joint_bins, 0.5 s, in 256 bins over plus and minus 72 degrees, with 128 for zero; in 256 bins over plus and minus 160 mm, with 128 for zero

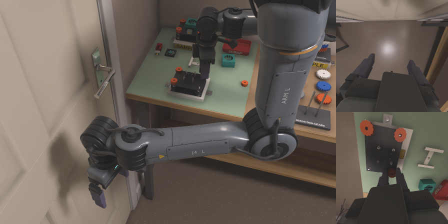R joints -17 5 -17 106 3 -88 -16, 311 -164 65, 0 0 -100, 52 -85 0, 24. L joints -10 -6 31 101 -27 -90 -4, 330 380 70, 0 0 -100, 0 -100 0, 94. Torso joints 786. Base. Camera -23 729 852, 33 -61 -72, -88 -47 0

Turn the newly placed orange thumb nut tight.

131 129 116 126 180 128 201 51 128 128 128 128 128 128 128 255 128 128 128 128
